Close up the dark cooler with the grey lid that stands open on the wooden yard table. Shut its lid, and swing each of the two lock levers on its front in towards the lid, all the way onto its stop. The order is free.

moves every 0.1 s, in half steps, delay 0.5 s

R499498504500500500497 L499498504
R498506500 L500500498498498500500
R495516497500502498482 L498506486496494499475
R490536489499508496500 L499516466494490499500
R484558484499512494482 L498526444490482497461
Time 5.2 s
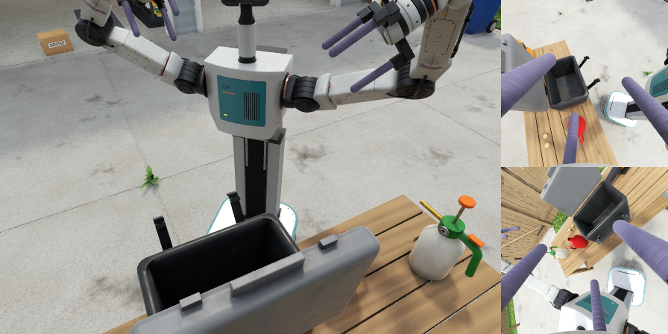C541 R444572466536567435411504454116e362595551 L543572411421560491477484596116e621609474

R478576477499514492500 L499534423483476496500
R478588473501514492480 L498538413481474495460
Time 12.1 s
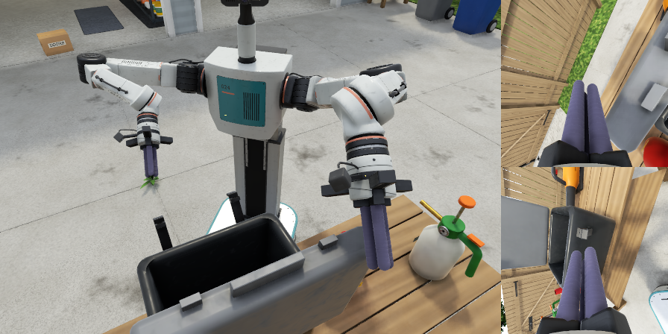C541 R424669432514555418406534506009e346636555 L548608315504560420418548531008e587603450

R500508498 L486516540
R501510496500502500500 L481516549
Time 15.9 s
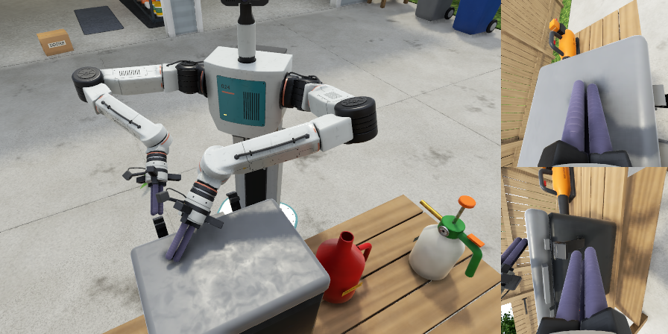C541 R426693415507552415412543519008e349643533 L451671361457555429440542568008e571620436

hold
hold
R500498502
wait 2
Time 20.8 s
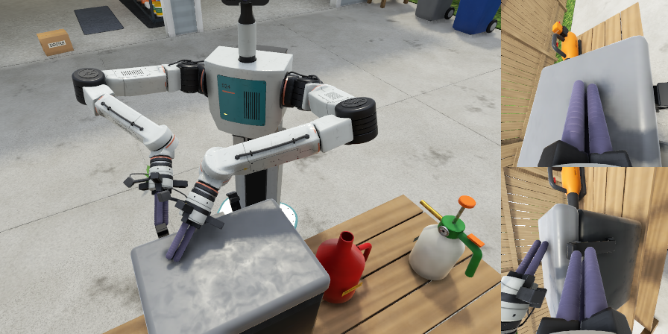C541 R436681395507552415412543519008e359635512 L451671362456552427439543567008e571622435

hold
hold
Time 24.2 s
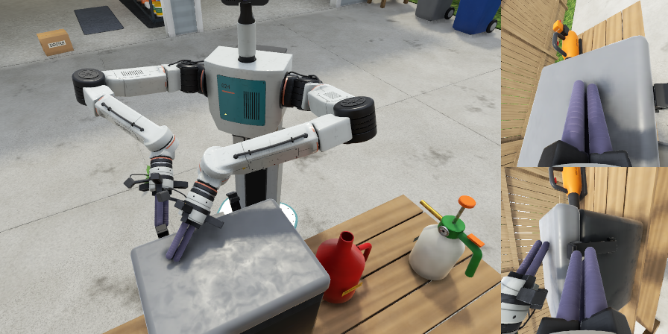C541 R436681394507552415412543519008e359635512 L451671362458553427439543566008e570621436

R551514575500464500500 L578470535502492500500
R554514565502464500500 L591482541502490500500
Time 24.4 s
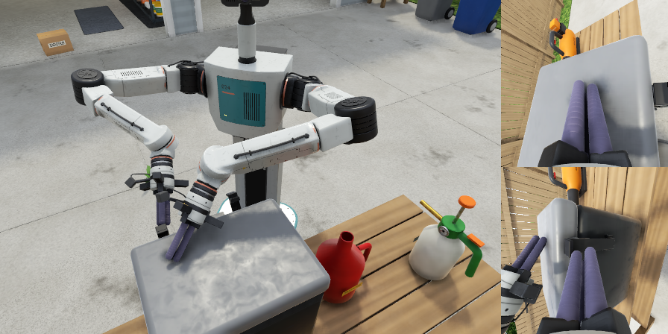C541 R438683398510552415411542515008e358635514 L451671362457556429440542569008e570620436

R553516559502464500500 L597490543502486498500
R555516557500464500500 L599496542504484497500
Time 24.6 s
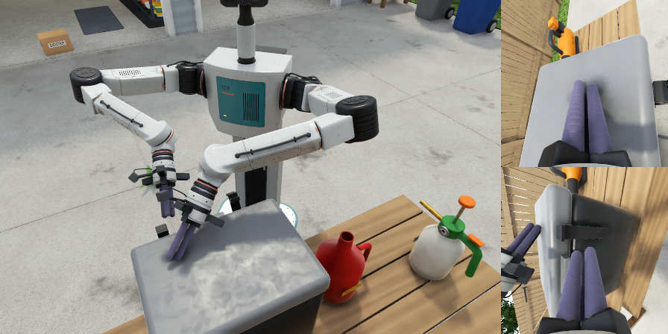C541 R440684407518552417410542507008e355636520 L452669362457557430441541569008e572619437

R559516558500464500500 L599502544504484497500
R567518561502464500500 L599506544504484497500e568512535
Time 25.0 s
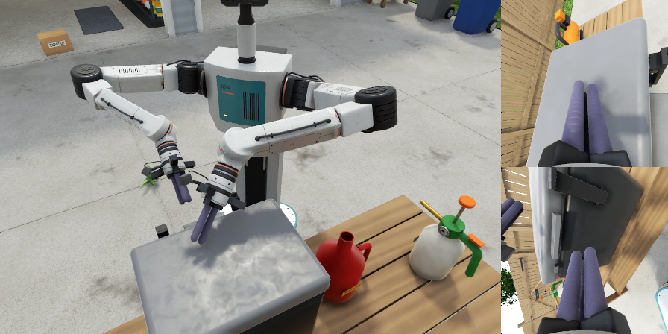C541 R451687423539552424411542483008e350638530 L468664370462557427437541566008e585615442

R573514530500482500500e517508449 L574526534502492500500
R555508514500490500500 L548528521
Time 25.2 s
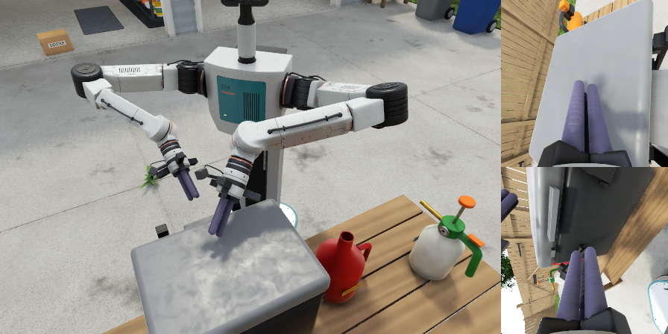C541 R457688429549552430414542471008e350638533 L479664375466558426433540562008e593614446

R535504501500496500500 L524522511
R514502498 L507512505
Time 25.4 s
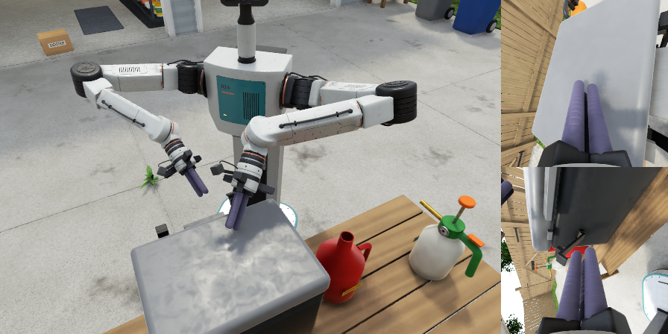C541 R464690435558553437418542461008e350637532 L489664379471559425430540559008e601615450

hold
R499498504
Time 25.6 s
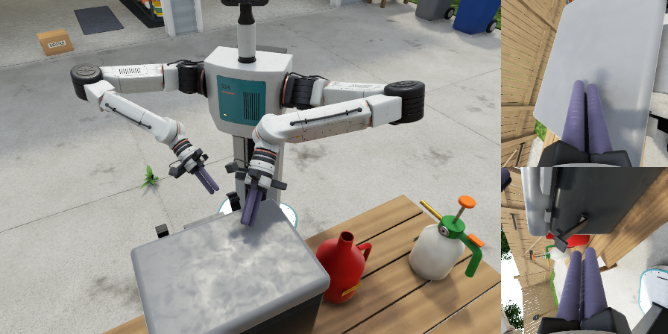C541 R473692440563553443422542454008e351637528 L498667384474559424428540556008e608618455

hold
hold
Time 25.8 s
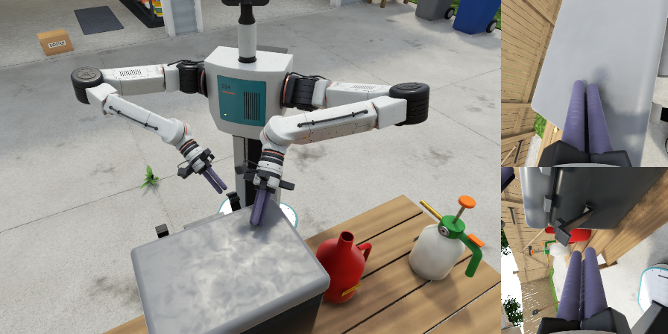C541 R479693440564553445423542451008e353638523 L503670385474560424427540556008e613621458

hold
hold
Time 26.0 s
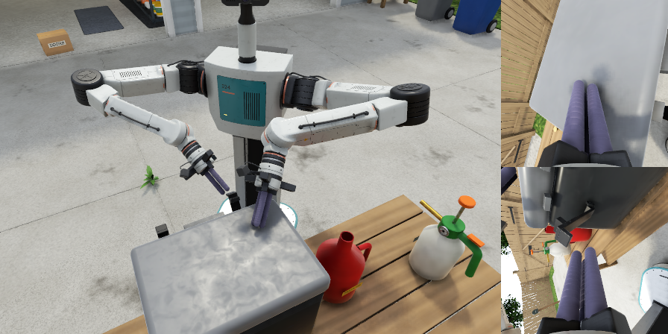C541 R480693440565553445424542451008e354638521 L503671385474560424427540556008e614622458

R498500502
R499500504
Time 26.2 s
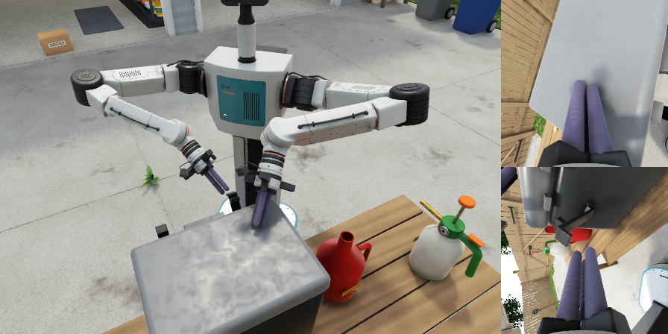C541 R479693440565553445424542451008e354639521 L503671386475560424427540556008e614622458

hold
hold
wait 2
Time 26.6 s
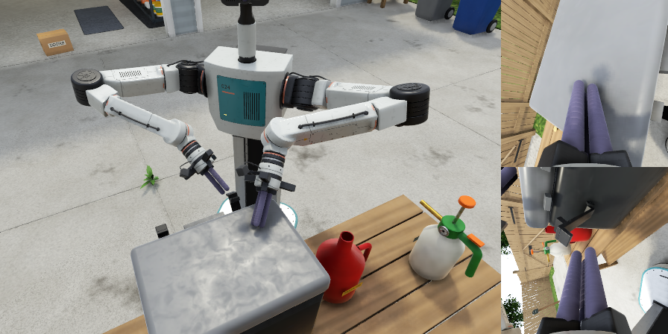C541 R480693440565553445424542451008e354639521 L503671386474560424427540556008e614621458

hold
hold
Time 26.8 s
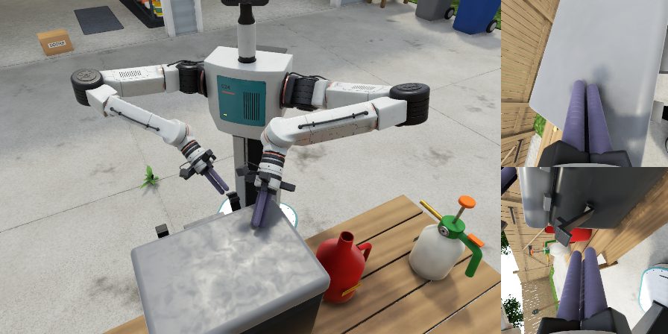C541 R479693440565553445424542451008e354639521 L503671386474560424427540556008e614621458

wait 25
R505500493 L500502502
R510498484 L500508502
R513494476 L500514502
R514486470 L501518504
R517472463 L500528502
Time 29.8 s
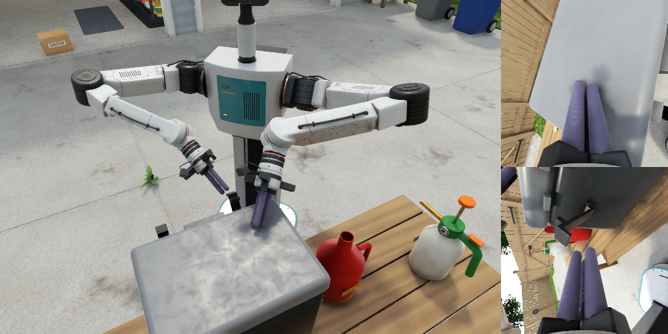C541 R479693440565553445424542451008e354639521 L503671386474560424427540556008e614621458

R520462457 L500536502
R523460450 L500540502506500497500
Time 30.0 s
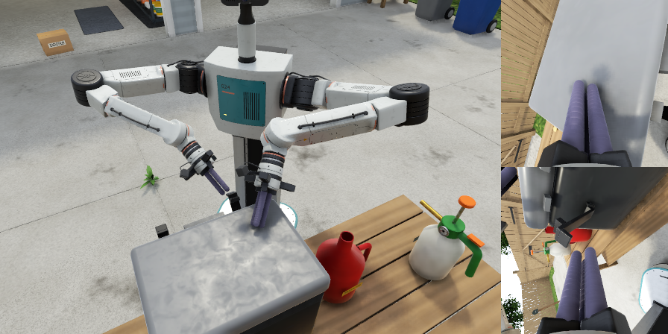C541 R480693439565553445424542451008e354639520 L503671386475560424427540556008e614622458

R523464448 L500544502
R518474455
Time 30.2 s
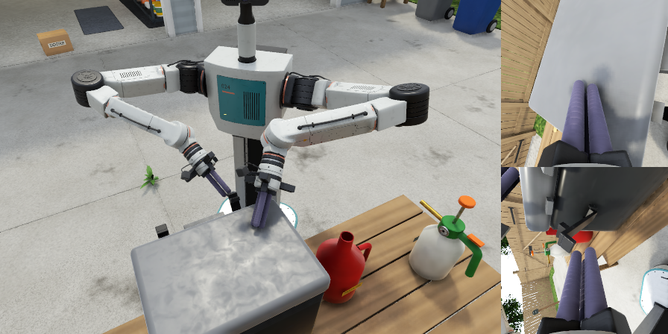C541 R482693436565553445424542451008e356638517 L503672386474559423427540555008e614622458

R515482463 L501546504
R512490472 L499546506
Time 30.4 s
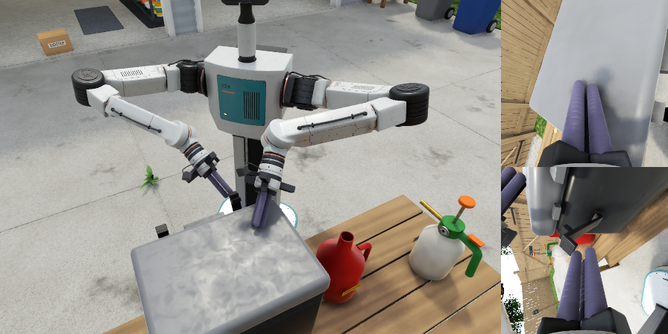C541 R484689432565553445424542451008e358636514 L503671386474557422427541554008e614622458

R509494477 L497546510
R508496475 L496546513
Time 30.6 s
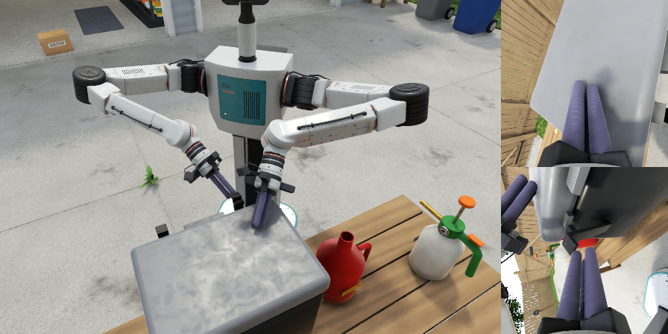C541 R486685427565553445424542451008e361632510 L503671386474556421427542554008e614622458

R510498472 L494546515
R509498477
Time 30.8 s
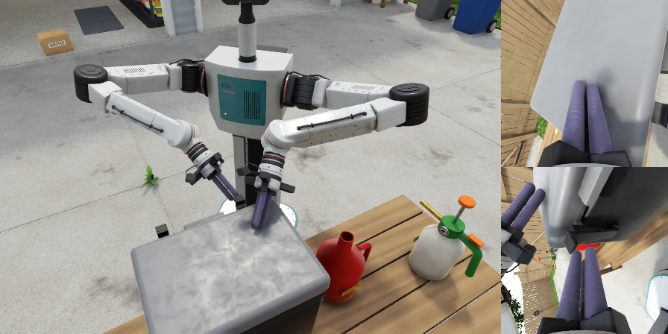C541 R488682422564553445424542451008e364629506 L503671386474556421427542554008e614622457

L494546515
R507498477 L494546515
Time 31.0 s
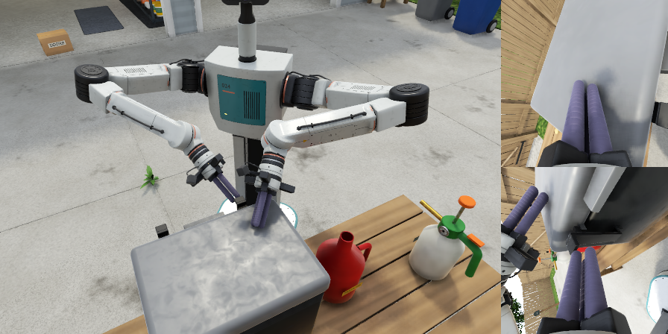C541 R489682420565553445424542451008e366628504 L503671386474555421427542553008e614623458

hold
hold
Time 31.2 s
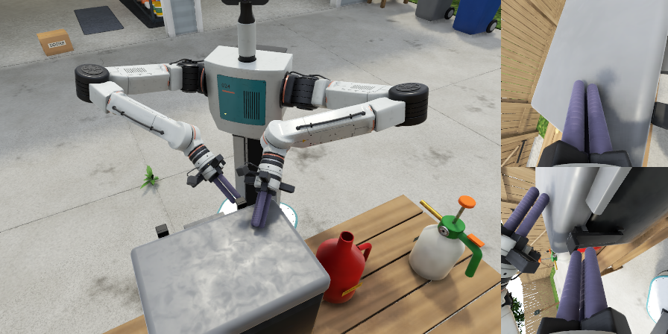C541 R490682419565553446424543451008e367627503 L503671386475555420426543552008e614623457

hold
hold
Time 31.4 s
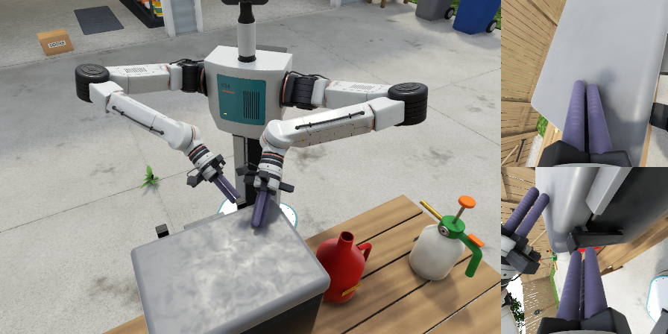C541 R490682419565553446424543451008e367627503 L503671386475555420426542552008e613622457

hold
hold
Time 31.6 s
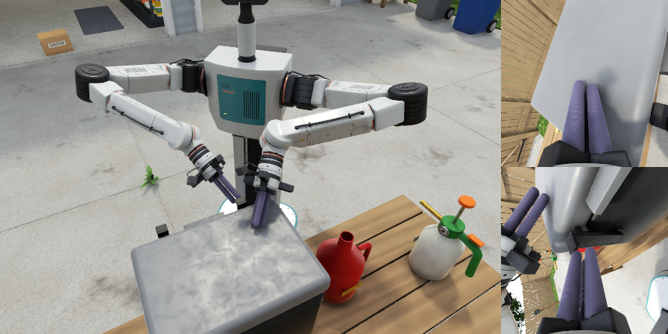C541 R490682419565553446424543451008e367627503 L503671386476555420426543552008e613622457

R509498477
hold
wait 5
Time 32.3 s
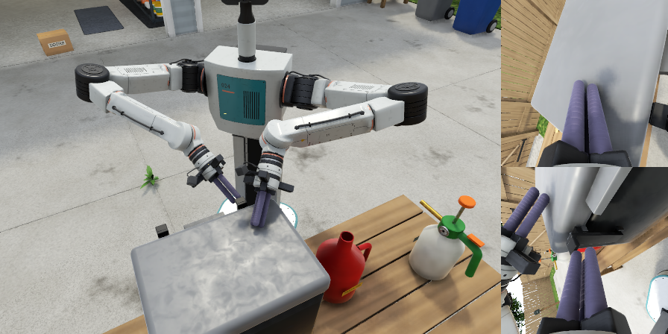C541 R490682419565553446424543451008e367627503 L503671386476555420426543552008e613622457

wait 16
R506498483 L497536510
R501498492 L499524506
R493496507 L502510502
R484492527500502500515 L504490499508502499510
R477484554 L505464503504500499505
R473472568500500500540 L504434512500500500540
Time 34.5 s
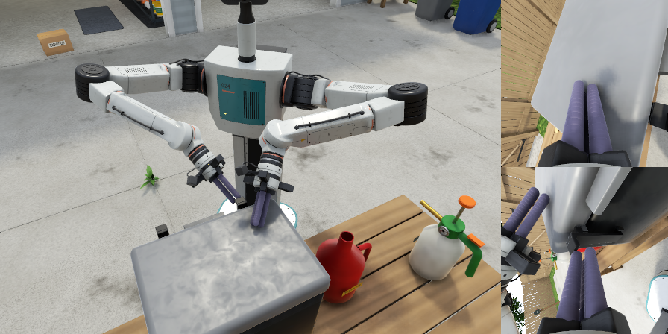C541 R490682419565553446424543451008e367627503 L503671386475555420426543552008e613622457

R473460568498500500540 L506416527500500500540
R476456560500500500540 L509410537500500500540
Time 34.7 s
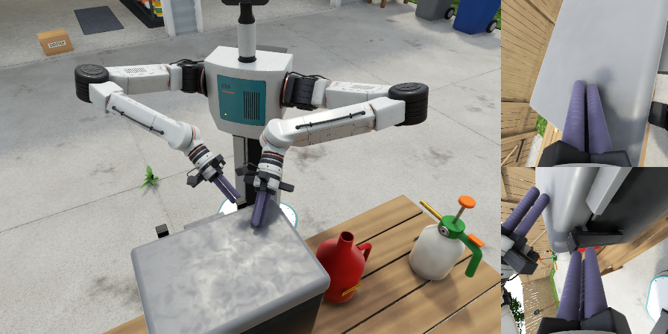C541 R490681419565553445424542451008e367627504 L503672386475558422427541554008e613622457

R482456543500500500540 L512418539500500500540
R486462530500500500540 L513436536500500500540
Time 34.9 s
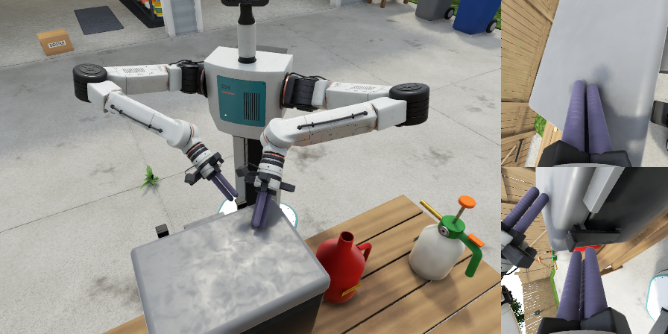C541 R487681422564553445424543452008e365627506 L503670385475560424427540556013e614621458

R492472517502498500524 L510456527500500500540
R497482510 L507474517500500498538
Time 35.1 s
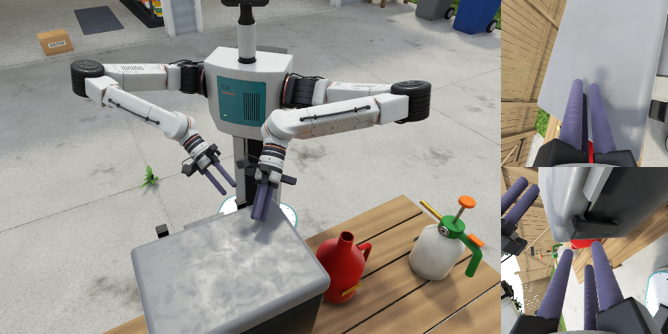C541 R484677429564553445424542452049e361626512 L504662387475560424427540556013e614619460

R499492504500500500500 L503488510
hold
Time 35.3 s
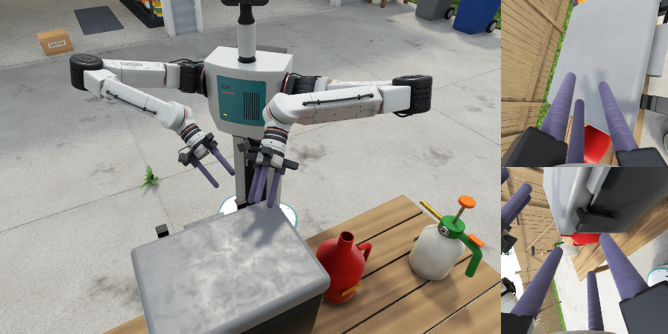C541 R482672436564553445423542452082e358624519 L505652391474560424427540556053e616616463

hold
hold
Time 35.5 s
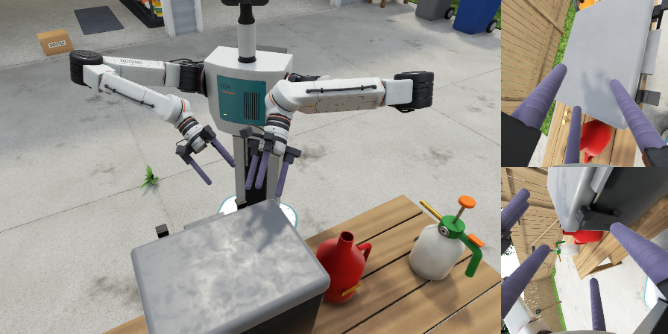C541 R480668438564553445423542452115e357622523 L506646395474560424427540556092e618615465

hold
hold
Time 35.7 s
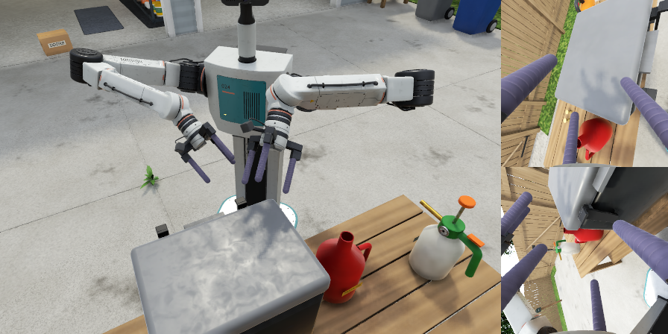C541 R480666439565553445424543451116e356620525 L507644396475560424428540556116e618614466

hold
hold
